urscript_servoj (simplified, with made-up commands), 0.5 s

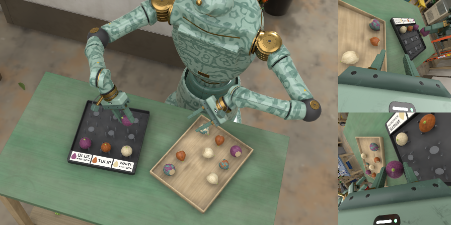R joints 94 39 -61 83 -111 97 12, 633 -148 144, 14 57 -81, 4 -82 -57, 46. L joints 88 57 -67 133 -137 64 47, 528 101 148, 55 -60 -58, -42 -80 43, 49. Torso joints 183. Base. Camera 1446 366 1739, -49 -20 -85, -43 90 3
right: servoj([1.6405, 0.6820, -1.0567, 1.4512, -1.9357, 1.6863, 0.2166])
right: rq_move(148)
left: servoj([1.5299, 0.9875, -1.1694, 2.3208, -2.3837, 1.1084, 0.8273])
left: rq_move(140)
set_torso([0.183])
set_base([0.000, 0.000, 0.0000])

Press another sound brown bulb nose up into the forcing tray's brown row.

right: servoj([1.6836, 0.8762, -1.2232, 1.5684, -2.2250, 1.5660, -0.0076])
right: rq_move(171)
left: servoj([1.8120, 0.9646, -1.3650, 2.4313, -2.5481, 1.8439, 0.8922])
set_base([0.000, 0.000, -0.0003])
